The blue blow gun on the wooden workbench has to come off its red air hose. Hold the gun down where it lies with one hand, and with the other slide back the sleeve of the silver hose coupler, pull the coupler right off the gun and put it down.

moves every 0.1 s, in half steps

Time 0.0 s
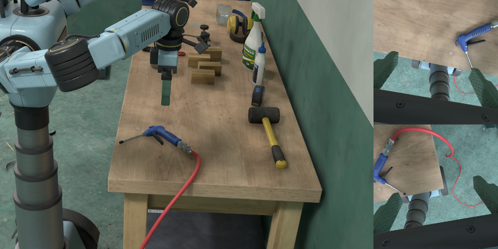C530 R498665576500600501501501400110e448625521 L492669667500600500501500400110e460626734

R500500500500500500460 L500500500500500500460
R502506508500504500460 L500506496499504498460
R505514520501510502460 L502516486498508496460
R510528540502520504460 L505530473497516495460
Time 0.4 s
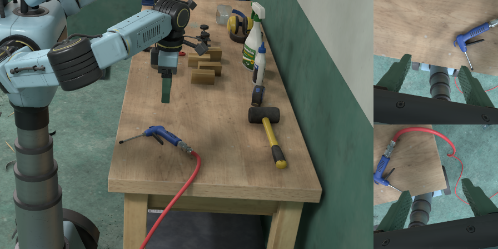C530 R498668579499600502495502400070e449625522 L492671665502600499496499400066e461627734

R516542557502530504462 L506544462496524491463
R517552565503534505500 L505552455495528489500
R518556567504536505500 L505554455495530489500
R517558565504536505500e536506543 L506558457495530489500
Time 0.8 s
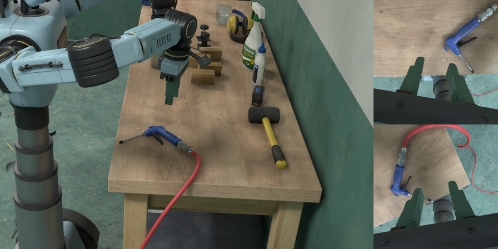C530 R502679593496600504469503405039e457627530 L493683655509599494474496403036e465632730

R516560563503536505500 L505560458494530487500
R516562561503536505500 L504560463494528487500
R515564559504536503500 L504560463495528489500e514528487
R515566555504538503500 L503562465495530489500e512528488
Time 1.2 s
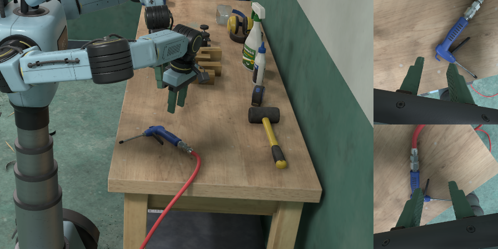C530 R506693607493599508444503417039e465630540 L495696647516598487453496412036e468639727

R513570551504536505500 L503564468494530487500
R512574549504536505500 L504566471495530489500
R512576545503536505500 L503566474495530489500
R512572539503534505500 L502562477495528489500
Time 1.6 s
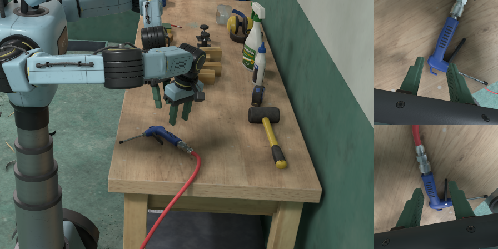C530 R508710617491599512423501436039e471638549 L495711641520596480434498425036e471648725

R509568533504532503500 L500558482495524489500
R506556522503526501500 L500546487496518491500
R503536512501516502500 L501530493497512495500
R503518505501508502500 L501516497499508498500
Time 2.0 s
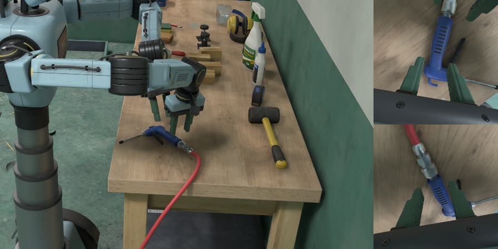C530 R509721622491599515413500450039e474644554 L496720638523594475425500434036e471654725

hold
L500500500
hold
hold
R504506498 L503506496
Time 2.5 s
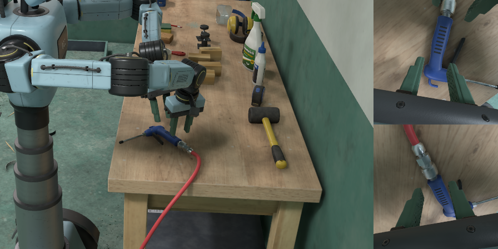C530 R510721622491598515413500450039e474645554 L496720638522594474425500434036e471655725

R509518496e502506504 L506516488e502502486
R511534495e503514507 L505534487
R511550495501500497500e505526506 L505548491
R508548498e504528503 L503546496
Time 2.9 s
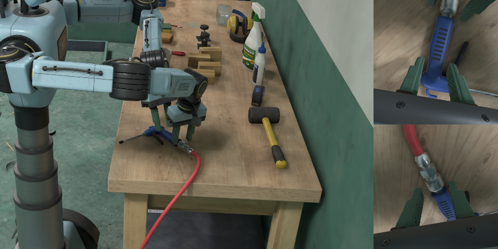C530 R512730621492598515413501450039e475648555 L497728636522594474425500434036e472658722

R502532499e502516504 L499532498
R500516500 L498516501
R500506500 L498506501
hold
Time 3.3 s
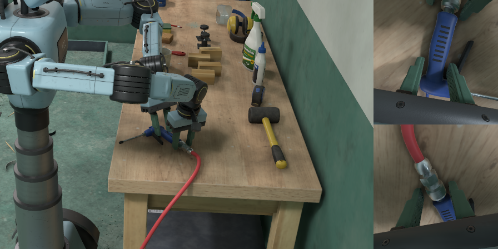C530 R512733621492599515413501450039e475651556 L497731636522594474425500434036e473661721

R500500500500500500461 L500500500500500500464
hold
hold
hold
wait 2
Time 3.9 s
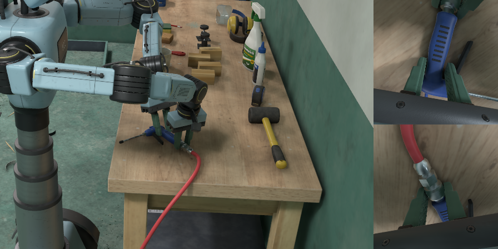C530 R512733621492599515413501450026e475651556 L497731636522594474425500434030e472661721

R506500495
R512500488 L498502501
R517500481 L495502503
R519500475 L494504505
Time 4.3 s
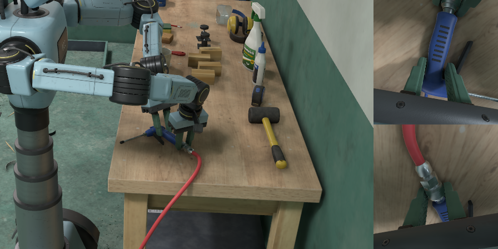C530 R513733620491598516414501449026e475651555 L497731635523594474425500434030e473661721

R522500472497510499500 L492504506
R528500469497520499500 L489504510
R531500463496528497500
R535500457496534495500 L484506512
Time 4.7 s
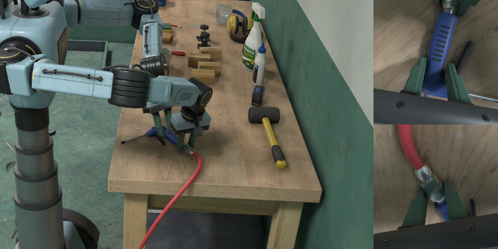C530 R515733618491598519409499460028e475652553 L499731634525593472425500434030e472662721

R540500453493534494500
R540498454493528494500 L481506516505500506500
R545498450494522492500
R522500476
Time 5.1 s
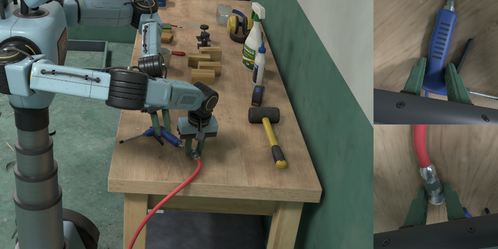C530 R521733610496598518403500475025e474652550 L496732636524593473425500434030e472662723

R512502488
hold
hold
hold
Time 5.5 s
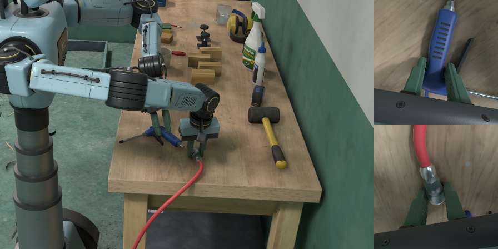C530 R522733609497598518403501475025e474652550 L496732636524593473425500434030e472662723

hold
hold
hold
hold
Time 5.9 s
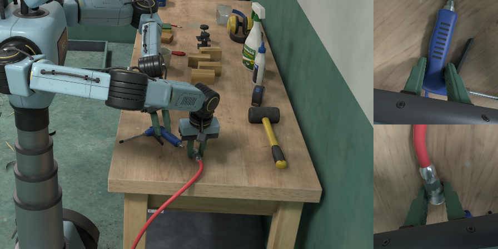C530 R522733609497598518403501475025e474652550 L496732636524593473425500434030e472662723

hold
hold
R508498503498502501500
R518498505498504501500
R526500508500506500500
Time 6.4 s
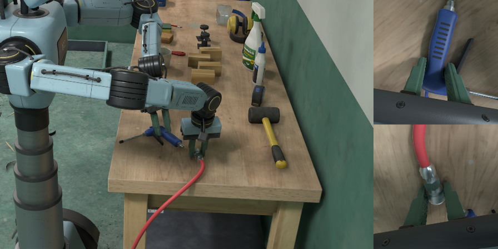C530 R524733609496598517403500477025e474653552 L496732636524593473425500434030e472662723

R530502508500508500500
R526500508500506500500
R516500506
R508500503
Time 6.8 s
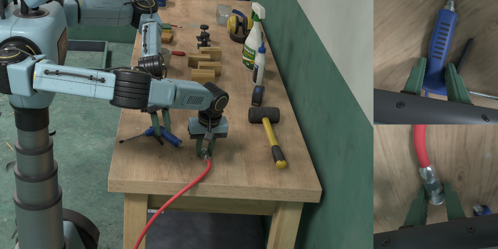C530 R529733611497598517402500481025e476655556 L496732636523593473425500434030e472662723

hold
R500500500500500500500
hold
R500500500500500500520 L498504501501500502510
L498504501501500502505
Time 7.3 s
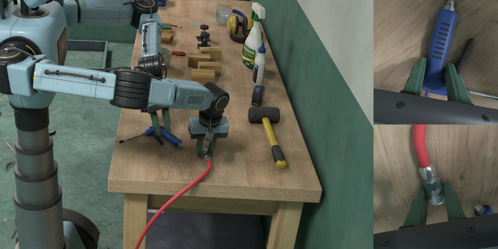C530 R529733611497598517402500481026e476655556 L496732636523593473425500434033e472662723

hold
hold
R500498500 L500498500
R500490500 L502488499
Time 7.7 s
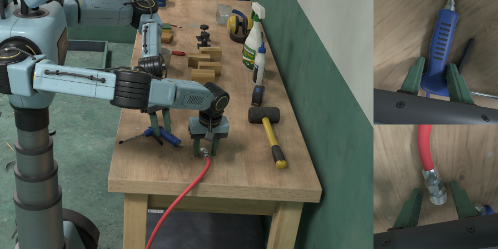C530 R529733611497598517402500481045e476655556 L496732636523594474425500434035e472662722

R500478500 L503476496
R499456498 L503456496
R499436498500500500515 L503438496
R500420500 L502420499
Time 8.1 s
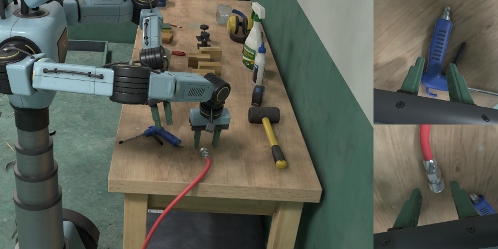C530 R529724611497598517402501481045e475650555 L497723635523594474425500434035e472657723

R500416500e492452497 L500416504500500500525e496448506
R500432500 L498432505
R500454500 L497454504
R500480500 L498478501
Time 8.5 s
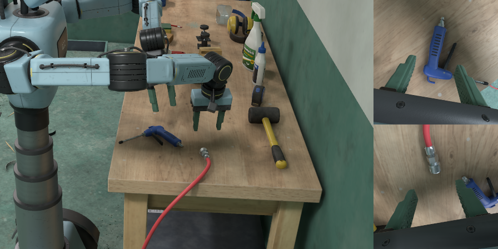C530 R529709611497598517402500481060e474642554 L496708636523594474425500434060e471648724

R500494500
R500500500
hold
hold
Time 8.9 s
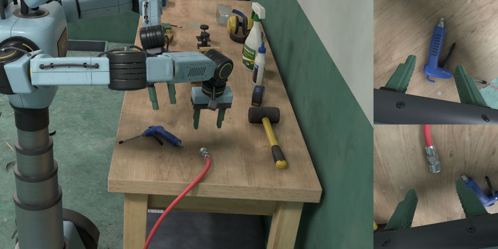C530 R529708610497598517402500481060e473641554 L496707636523594474425500434060e471648724

hold
L500500500
hold
hold
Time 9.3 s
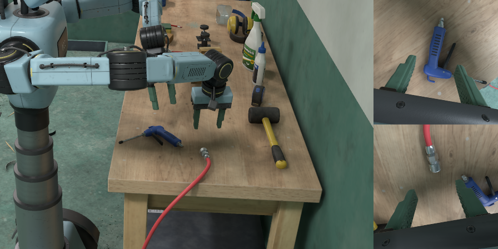C530 R529708611497598517402500481060e473641554 L496707636523594474425500434060e471648724

hold
hold
hold
hold
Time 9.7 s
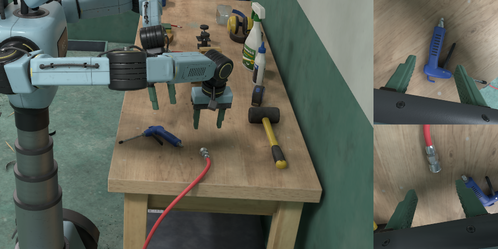C530 R529708611497598517402500481060e473641554 L496707636523594474425500434060e471648724

hold
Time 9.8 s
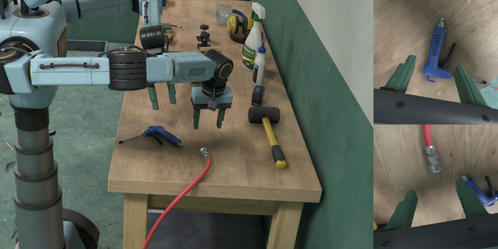C530 R529708611497598517402500481060e473641554 L496707636523594474425500434060e471648724

hold
hold
hold
hold
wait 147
done
